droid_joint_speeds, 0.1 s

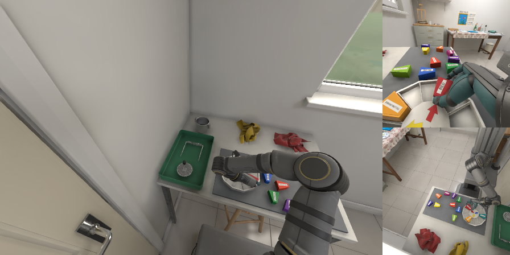R joints 23 56 56 118 93 -98 37, 427 4 47, 56 -33 -76, -51 -86 0, 30, tips 12 10 104, 12 67 105, 6 37 53. Torso joints 507. Base. Camera 19 183 704, 70 21 -69, 29 -96 0

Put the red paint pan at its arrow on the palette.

[-0.02, 0.04, -0.04, -0.01, -0.03, 0.01, 0.02, 0.81, 0.000, 0.000, 0.000, 0.000, 0.000, 0.000, 0.000, 0.010, -0.009, 0.000, 0.000, 0.000, 0.00]
